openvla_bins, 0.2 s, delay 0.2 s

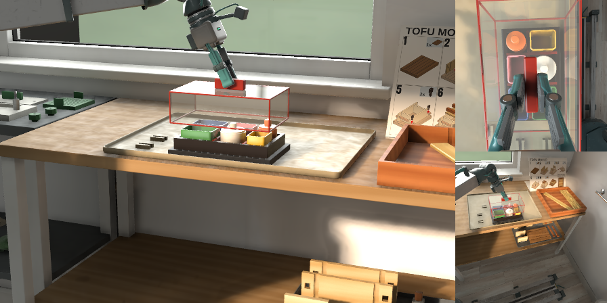R 3 -162 1690, 41 91 9, -36 25 -90, 16. Base. Camera 467, 0 -96 -27

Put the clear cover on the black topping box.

128 129 128 128 128 128 0 128 128 128
